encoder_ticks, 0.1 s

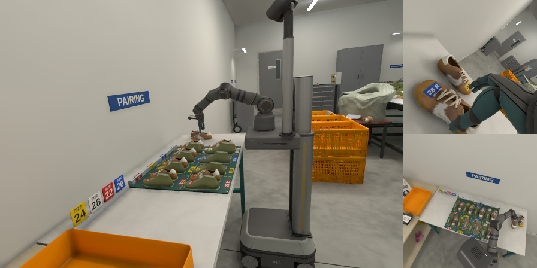R joints -13 60 -43 76 1 45 79, 553 -226 77, 0 0 -100, 2 -100 0, 73, tips 13 -4 105, 17 82 105, 3 82 105. Torso joints 586. Base. Camera 92 1368 464, 27 -93 -24, -96 -26 -9
1903,2735,1555,2908,2055,2554,2944,73,13,-4,105,17,82,105,3,82,105,586,0,0,2048

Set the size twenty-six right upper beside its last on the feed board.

1904,2745,1558,2908,2057,2546,2949,74,13,-4,105,17,82,105,3,83,105,586,0,0,2048
